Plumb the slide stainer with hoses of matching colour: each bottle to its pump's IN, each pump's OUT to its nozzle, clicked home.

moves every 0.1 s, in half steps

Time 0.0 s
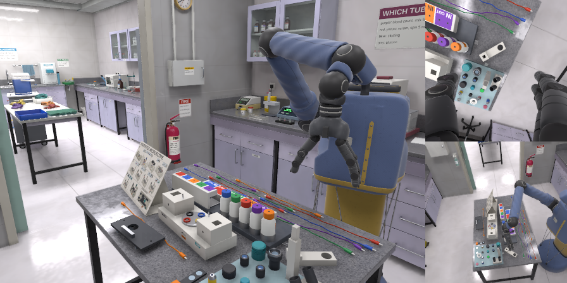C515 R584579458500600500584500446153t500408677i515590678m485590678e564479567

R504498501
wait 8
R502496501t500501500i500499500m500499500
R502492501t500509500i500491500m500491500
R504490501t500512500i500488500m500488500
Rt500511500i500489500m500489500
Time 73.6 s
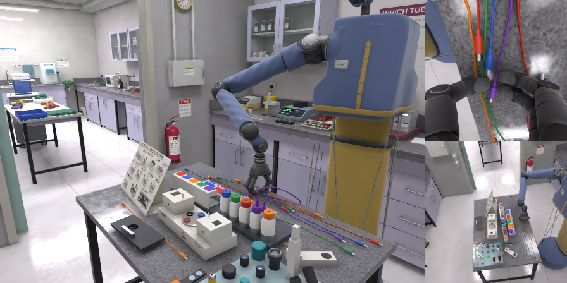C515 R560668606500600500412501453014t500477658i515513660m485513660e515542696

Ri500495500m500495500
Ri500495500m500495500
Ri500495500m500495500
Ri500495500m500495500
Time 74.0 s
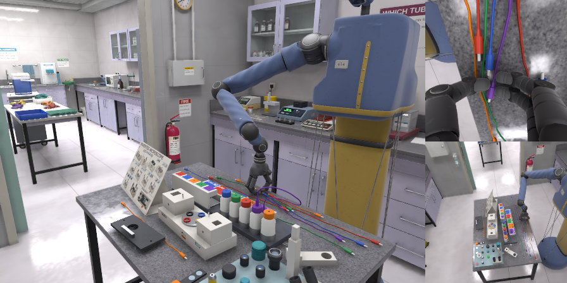C515 R560668606500600500412500453008t500478658i515508660m485508660e515542696

Ri500495500m500500501
Rt500504500i500499499m500499499
Rt500508499i500497498m500496498
Rt500510497i500496497m500494497
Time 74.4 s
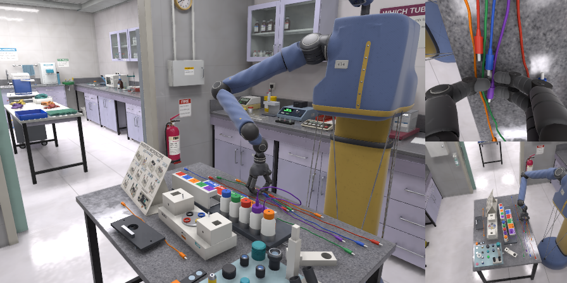C515 R560668606500600500412500453005t500479658i515505660m485507660e515542696

R502500501t500510497i500495497
R500496500i500495497m500493496
R500492500i500495497
R501486498t500508497m500492496
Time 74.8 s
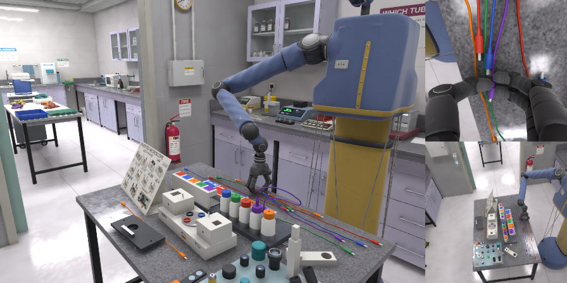C515 R560667606500600500412500453002t500481658i515504659m485507660e515541696

R503480499t500506498i500497498m500493497
R503476499t500504499i500498499m500494498
R502474501
R504478502
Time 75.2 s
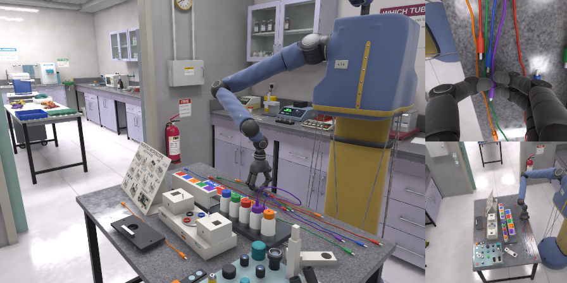C515 R560663606500600500412500453002t500481659i515504660m485507661e515540697

R503484499t500505498e495486502
R503492499
hold
hold
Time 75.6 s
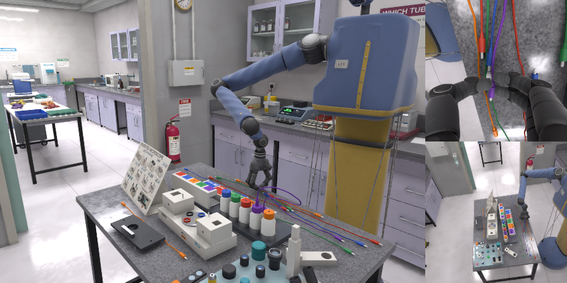C515 R560661606500600500412500452002t500481659i515504660m485507662e514538696

hold
R502488496
R500478491498502499500
R496472478489508494500
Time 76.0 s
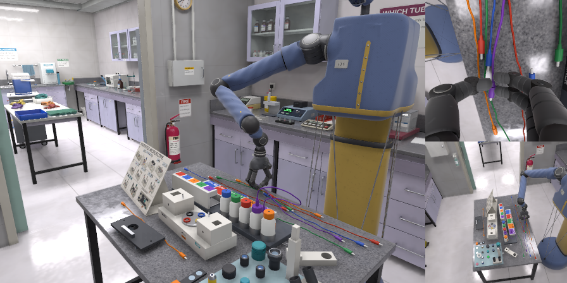C515 R560658604501600499411500454002t500481659i515504660m485507662e514537696

R489472465476514490500
R476470456466518487500i500497499
R460466450463520485500t500506497m500493496
R449462451460518486500t500507497i500496498m500492496
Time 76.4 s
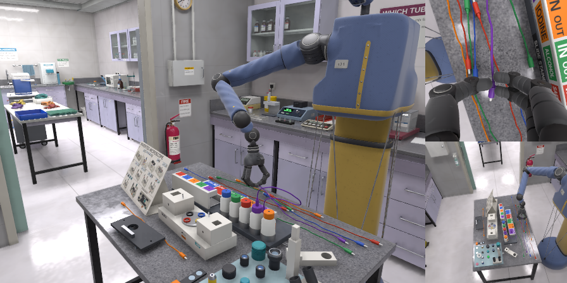C515 R553652594509597476406500466002t500481659i515504660m485507662e515531710

R442456456456518489500t500508496i500495497
R438450463455518490500t500509496m500491495
R436444467456518493500i500494497m500490495
R438442468456518493500e519450564
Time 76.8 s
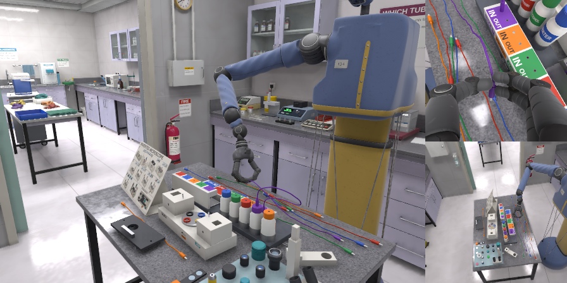C515 R540642585510584447402498479001t500482659i515503660m485507662e520521726

R442442468455518495500
R450442465454520497500t500509495
R460446464455520499500
R472452458455518499500
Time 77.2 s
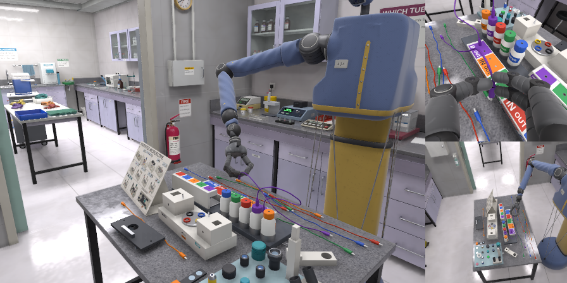C515 R530630577503564423400496493000t500482659i515502660m485507662e523516735

R483458451456520502500
R498470438455520504500
R514482430457520505500
R532500424458520507500
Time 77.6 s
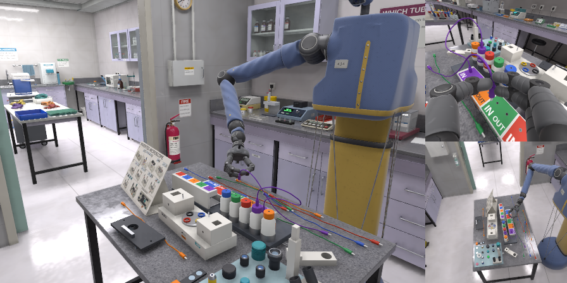C515 R529624563491538408400495508000t500482659i515502660m485507662e525527732

R544516419460520508500e525634439
R550530420465518507500
R550538425471518508500
R546542438476516508500
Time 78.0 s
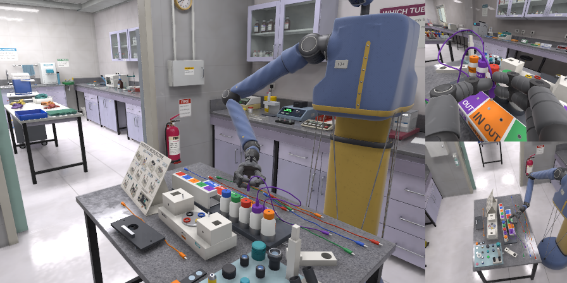C515 R539630546478515404402493521000t500482659i515502660m485507662e532555719

R537542450481512506500
R525538465489508503500
R516532477496506503500t500508496
R509522487i500497498m500491496
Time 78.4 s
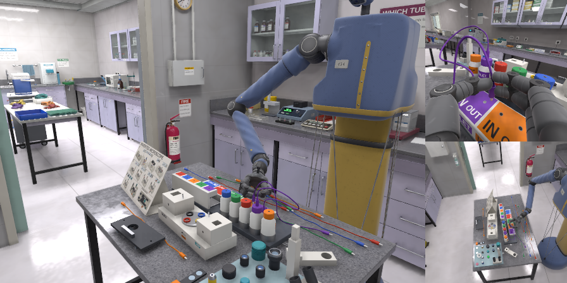C515 R543638539473508404404492526000t500482659i515502660m485507662e540571710

R506514492t500505498i500498499m500493497e503510486
R504506497
R503500499t500506497
hold
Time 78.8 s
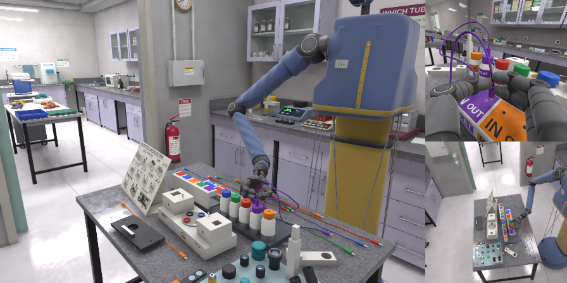C515 R543640538473508404404492527001t500481660i515502660m485507662e541573708

hold
hold
hold
hold
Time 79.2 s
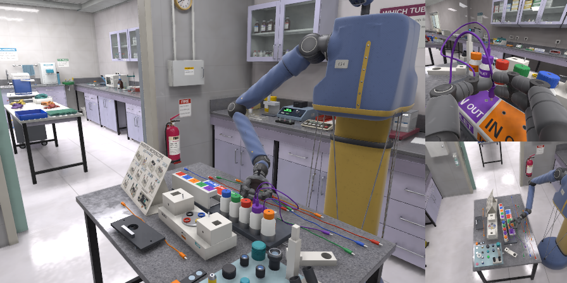C515 R543639538473508404404492527001t500481660i515502660m485507662e541573708

R506500497500500496500
R511504492500500491500
R512506490
R509506491500500496500
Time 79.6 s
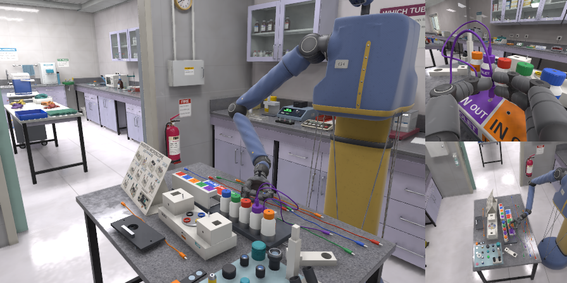C515 R544641537473509404404496527001t500481660i515502660m485507662e541574707

R505504494
R504502497
R504502497
R502502496
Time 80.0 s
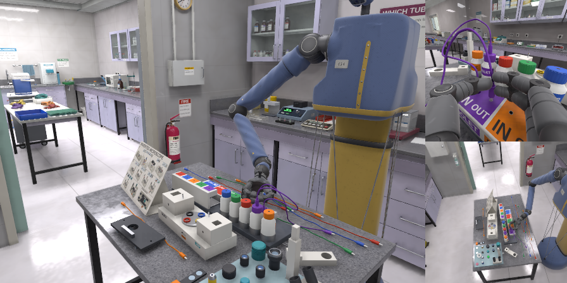C515 R544642536473510404404498527001t500481660i515502660m485507662e542575706

R502502496
R501502498
R501502498
R502502496i500497498
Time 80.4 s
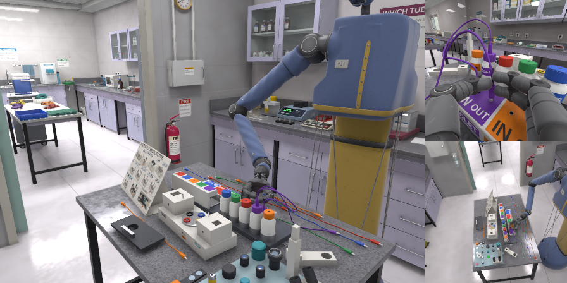C515 R544643535473510404404498527001t500481660i515502660m485507662e542575706

Rt500508496m500492496
R503502499i500496497
Rt500509495m500491495
Rt500509495i500495497m500490495
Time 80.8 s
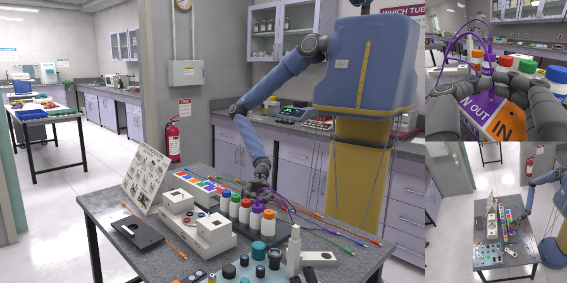C515 R544643535473510404404498527000t500482660i515502660m485507662e542576705

Rt500510495
Ri500495497
hold
hold
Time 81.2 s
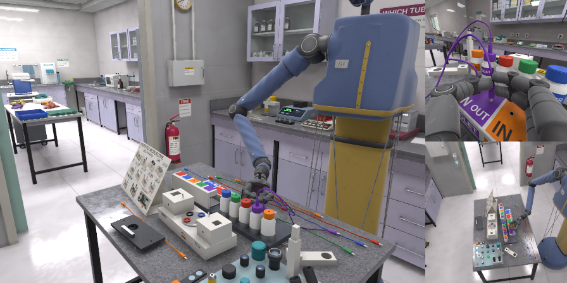C515 R544643535473510404404498527000t500482660i515502660m485507662e542576705

hold
hold
R504502502t500511494i500494496m500489494
R503504504t500515491i500491494m500486492
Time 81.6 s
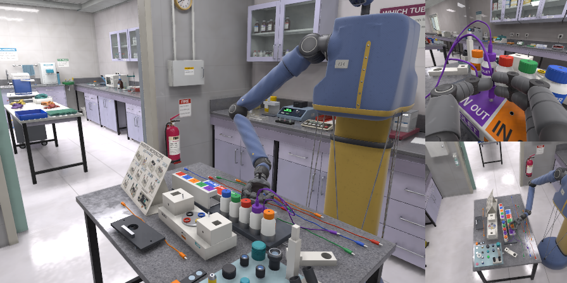C515 R544643535473510404404498527000t500483660i515501660m485507662e542576705

R504508505m500485492
R504510505
R504508502
hold
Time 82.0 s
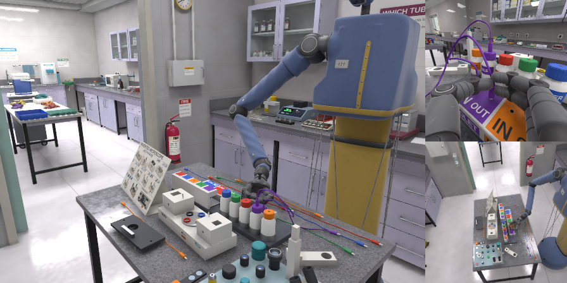C515 R544644535473509404404498527000t500483659i515501660m485507662e543576705

hold
hold
hold
R504512502
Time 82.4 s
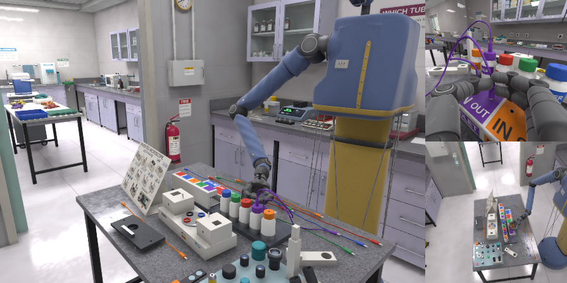C515 R544644535473509404404498527000t500483659i515501660m485507662e543576705

R504520502
R505524503
R504530505
hold
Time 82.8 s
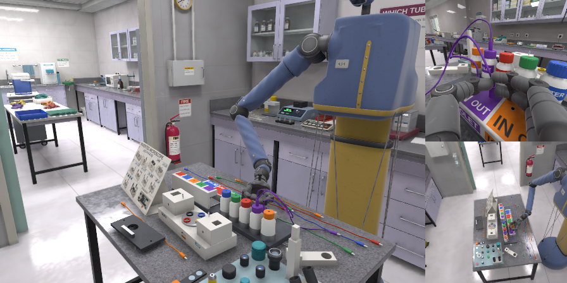C515 R545645536473509404404498527000t500483659i515500659m485507662e543577705

hold
R503524504
R503522504
R503512504e494496499
R504502502e490490502
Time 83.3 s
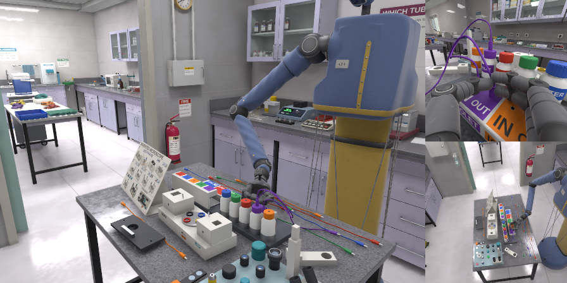C515 R545645536473509404404498527000t500483659i515500659m485507662e543577705

R502500501e496494503
Re501498503
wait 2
R503498499t500513492i500494495m500487492
Rt500507495i500503498m500497495
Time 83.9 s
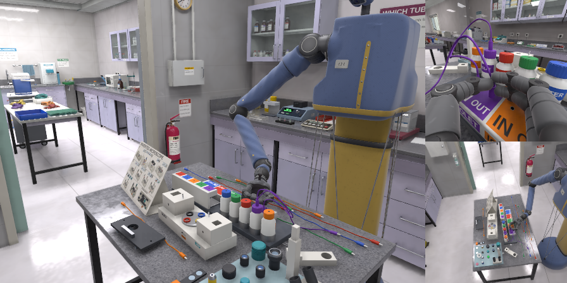C515 R545645536473510404404498527000t500483659i515500659m485507662e542576705

Rt500500498i500513500m500507497
R502496501t500498499i500516501m500510498
Rt500497500i500516501m500510499
R501496503i500509501m500507500
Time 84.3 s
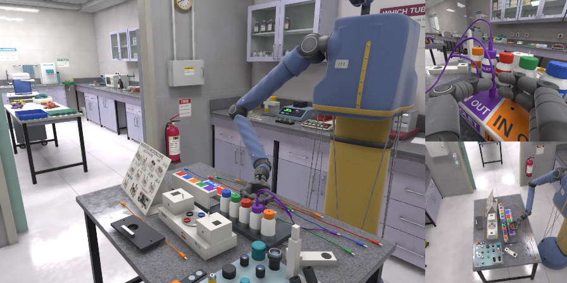C515 R544645536473510404404498527011t500481658i515515660m485515660e542576705

R504494505i500503500m500502500
R505494507
R508492515i500499500
R509488522t500496500i500504500m500504500
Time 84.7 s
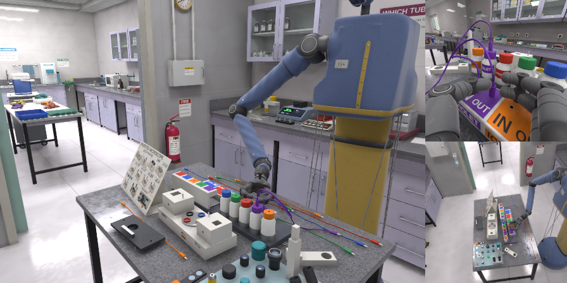C515 R545644538473510404404498527015t500480658i515518660m485518659e542575707

R512482529502496501500t500494500i500506500m500507500
R517476532503488499500
R523470534508476497500
R528466533514466498500
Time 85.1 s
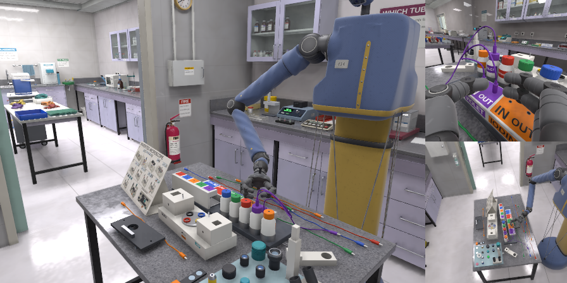C515 R549640544482513403402498518027t500475658i515524660m485524660e538567714

R534468531519460498500t500499500
R538470527521456499500e443400522
R541472521522456500500e447406511
R544476516521456502500
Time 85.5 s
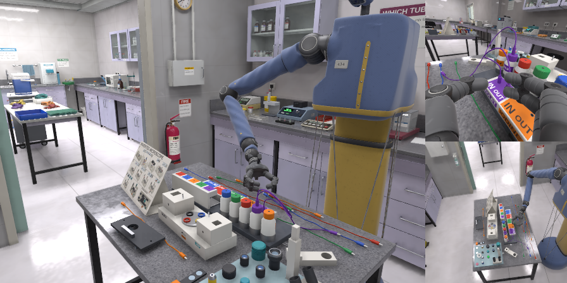C515 R557634550510527404401497489028t500474658i515524660m485525660e527547719

R545478512522454505500
R545482510524454506500
R545484505523456508500
R545486501522456509500
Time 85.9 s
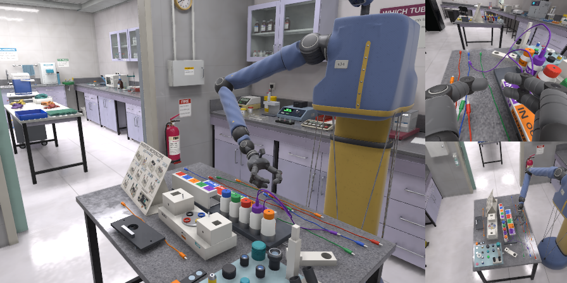C515 R567631553536542417409497459028t500474658i515524660m485525660e520536716

R545490496523454512500
R547492493522454514500e463478424
R546496490521454516500
R543498486520454517500
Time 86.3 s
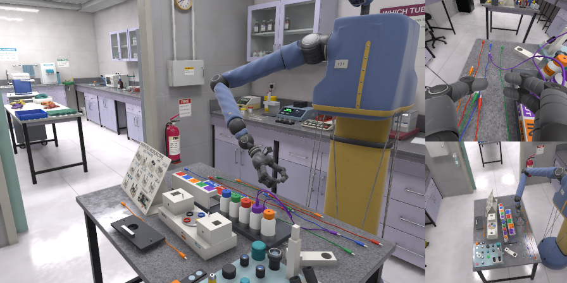C515 R576630553554558439427497432028t500474658i515524660m485525660e513532702

R544500485519452519500
R545502483517452520500
R544506480516452522500
R543508477515452523500e482488357
